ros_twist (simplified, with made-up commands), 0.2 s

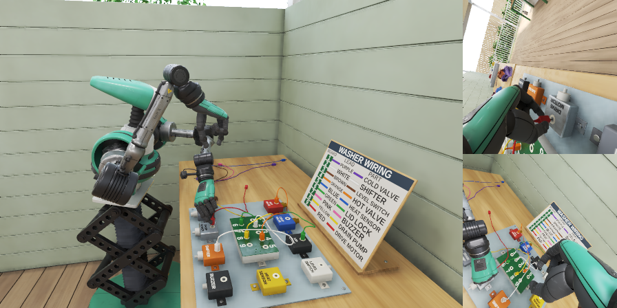R 417 -388 378, 1 0 -100, 85 52 1, 15, tips 15 26 125, 15 68 125, 7 44 74, -10 40 66, -21 39 59. L 400 -309 69, 40 -13 -91, 32 95 1, 1, tips 16 -36 124, 16 -59 125, 7 -45 63, -10 -43 56, -22 -42 51. Base. Camera 465 -1147 594, 1 95 -32, 100 -1 0

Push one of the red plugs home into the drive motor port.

right_twist: {linear: {x: 0.000, y: 0.000, z: 0.000}, angular: {x: 0.00, y: 0.00, z: 0.00}}
right_gripper: {position: 0.015}
right_thumb: {thumb_x: 0.000, thumb_y: 0.000, thumb_z: 0.000}
right_index: {index_x: 0.000, index_y: 0.000, index_z: 0.000}
right_middle: {middle_x: 0.000, middle_y: 0.000, middle_z: 0.000}
right_ring: {ring_x: 0.000, ring_y: 0.000, ring_z: 0.000}
right_little: {little_x: 0.000, little_y: 0.000, little_z: 0.000}
left_twist: {linear: {x: 0.001, y: 0.004, z: -0.012}, angular: {x: 0.00, y: 0.00, z: 0.00}}
left_gripper: {position: 0.000}
left_thumb: {thumb_x: 0.000, thumb_y: 0.000, thumb_z: 0.000}
left_index: {index_x: 0.000, index_y: 0.000, index_z: 0.000}
left_middle: {middle_x: 0.000, middle_y: 0.000, middle_z: 0.000}
left_ring: {ring_x: 0.000, ring_y: 0.000, ring_z: 0.000}
left_little: {little_x: 0.000, little_y: 0.000, little_z: 0.000}
cmd_vel: {linear: {x: 0.000, y: 0.000}, angular: {z: 0.00}}
